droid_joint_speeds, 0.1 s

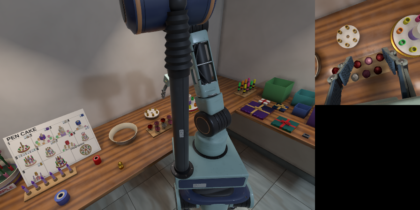R joints -33 17 -20 117 29 25 -41, 528 164 235, 36 20 -91, 52 -86 1, 76. Torso joints 375. Base. Camera -466 166 773, 84 7 -53, 2 -99 -11

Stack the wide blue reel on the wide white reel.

[-0.24, -0.22, 0.33, 0.47, 0.07, -0.39, -0.04, 0.45, 0.000, 0.000, 0.000, 0.00]
